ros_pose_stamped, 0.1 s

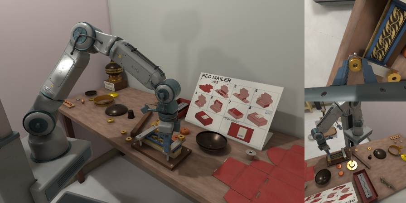R 125 -514 83, 0 0 -100, 100 5 0, 26. Base. Camera -451 -653 528, 87 29 -40, 31 -95 -3
pose: {position: {x: 0.1249, y: -0.5142, z: 0.0832}, orientation: {x: -0.691, y: -0.723, z: 0.000, w: 0.002}}
gripper: {position: 0.0265}
base: {forward: 0.0000, left: 0.0000, turn_left: 0.000}

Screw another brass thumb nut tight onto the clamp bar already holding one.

pose: {position: {x: 0.1258, y: -0.5139, z: 0.0834}, orientation: {x: -0.702, y: -0.713, z: -0.001, w: 0.006}}
gripper: {position: 0.0415}
